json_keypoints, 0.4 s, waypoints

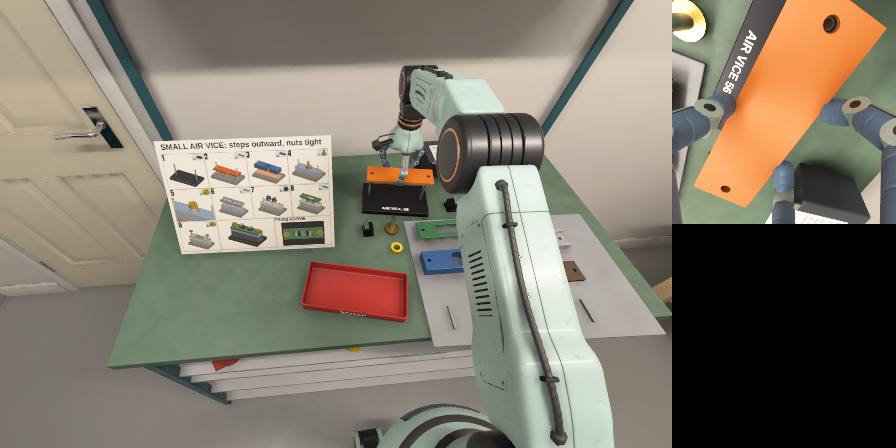R 676 -36 121, 0 0 -100, 99 -16 0, 66, tips 0 -48 147, 33 19 146, -32 18 146. Base. Head -5 52. Camera 44 203 700, 61 -5 -79, -9 -100 0
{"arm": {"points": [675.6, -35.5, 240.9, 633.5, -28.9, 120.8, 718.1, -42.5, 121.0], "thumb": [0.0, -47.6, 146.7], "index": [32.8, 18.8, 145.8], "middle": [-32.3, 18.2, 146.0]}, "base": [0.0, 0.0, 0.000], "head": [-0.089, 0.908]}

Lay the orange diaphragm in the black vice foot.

{"arm": {"points": [676.3, -35.4, 231.1, 641.8, -30.0, 111.0, 711.4, -41.2, 111.2], "thumb": [0.0, -36.4, 145.1], "index": [30.5, 11.8, 144.8], "middle": [-29.4, 10.9, 144.5]}, "base": [0.0, -0.1, 0.000]}
